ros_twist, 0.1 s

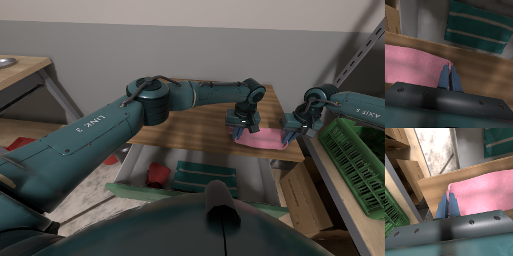R 510 -305 842, -1 0 -100, 0 100 0, 5. L 503 -108 843, -1 0 -100, 0 100 0, 4. Base. Camera 108 12 1295, 67 10 -73, 15 -99 0

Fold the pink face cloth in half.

right_twist: {linear: {x: -0.006, y: -0.005, z: -0.050}, angular: {x: 0.00, y: 0.00, z: 0.00}}
right_gripper: {position: 0.000}
left_twist: {linear: {x: -0.016, y: -0.001, z: -0.050}, angular: {x: 0.00, y: 0.00, z: 0.00}}
left_gripper: {position: 0.000}
cmd_vel: {linear: {x: 0.000, y: 0.000}, angular: {z: 0.00}}
